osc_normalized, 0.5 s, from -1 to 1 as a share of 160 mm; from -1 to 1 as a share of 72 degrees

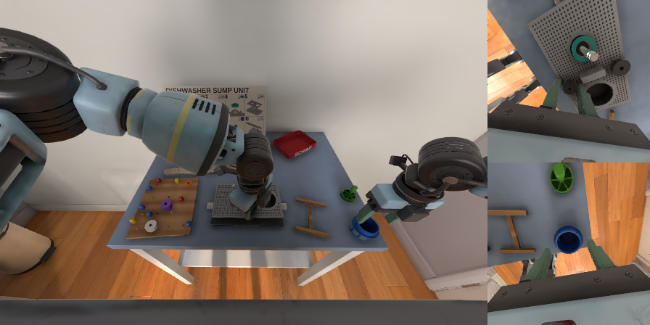R 368 -345 82, 0 0 -100, -1 -100 0, 68. L 401 -20 63, -2 0 -100, 78 -62 -1, 31. Base. Head 0 46. Camera 178 0 489, 69 0 -72, 0 -100 0

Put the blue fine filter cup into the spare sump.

[0.000, 0.000, 0.000, 0.000, 0.000, 0.000, -0.24, 0.000, 0.001, -0.004, 0.000, 0.000, 0.003, 0.62, 0.000, 0.000, 0.000, 0.000, 0.000]
